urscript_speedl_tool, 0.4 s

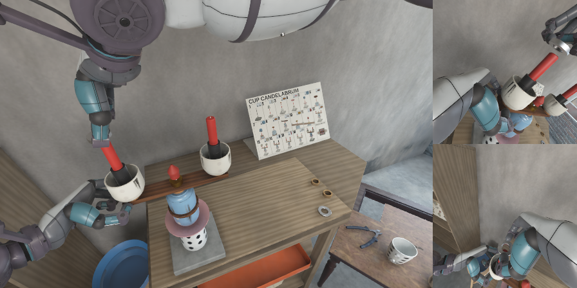R -236 183 302, -30 94 -16, -46 0 89, 20, tips 25 30 134, 25 85 135, 9 56 78. L -235 362 297, 88 37 28, 30 0 -95, 19, tips 24 -30 133, 26 -85 135, 9 -55 78. Camera 652, -6 59 80, 100 10 0

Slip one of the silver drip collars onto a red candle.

speedl(in_tool([-0.007, -0.005, 0.013, 0.09, 0.02, 0.03]), a=5) # right
rq_move(244) # right
set_thumb([0.000, 0.000, 0.000]) # right
set_index([0.000, 0.000, 0.000]) # right
set_middle([0.000, 0.000, 0.000]) # right
speedl(in_tool([0.000, 0.000, 0.000, 0.00, 0.00, 0.00]), a=5) # left
rq_move(245) # left
set_thumb([0.000, 0.000, 0.000]) # left
set_index([0.000, 0.000, 0.000]) # left
set_middle([0.000, 0.000, 0.000]) # left
